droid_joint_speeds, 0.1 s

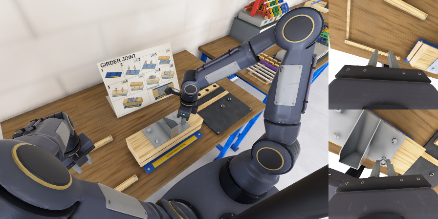R joints -8 30 14 117 -35 48 -170, 381 -109 133, 0 0 -100, 61 -79 0, 18. L joints 13 12 -1 114 -25 52 21, 376 326 171, 0 0 -100, 35 -94 0, 29. Torso joints 582. Base. Camera 33 234 760, 54 -36 -76, -52 -85 3

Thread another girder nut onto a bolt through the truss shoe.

[0.02, 0.01, 0.00, -0.03, 0.00, 0.01, -0.03, 1.00, 0.00, 0.00, 0.00, 0.00, 0.00, 0.00, 0.00, 0.74, 0.000, 0.000, 0.000, 0.00]
